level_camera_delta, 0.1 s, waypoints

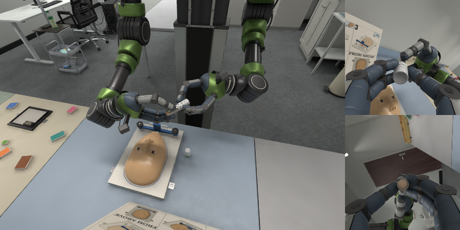R -22 328 331, 99 8 -14, -5 98 19, 9, tips 0 -14 145, 12 12 147, -12 12 146. L 16 325 354, -82 8 -56, -53 -48 70, 10, tips 0 14 145, 12 -14 146, -12 -12 146. Base. Camera 1425, -3 72 69, 100 5 0

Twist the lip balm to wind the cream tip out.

R501500500500498500502t500498500i500502500m500502500 L500500501525499516490t500483493i500516493m500513494 B500500500
